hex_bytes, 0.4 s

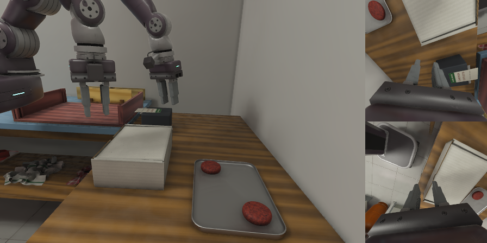R -212 135 490, 0 100 0, 86 0 51, 32. L -37 135 649, 15 99 7, -83 9 55, 31. Base. Camera 284, 1 30 95, 100 -4 0

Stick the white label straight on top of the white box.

7F47F47FF7FA803800A8480F7FA7FA8007F7801AA45F060F800
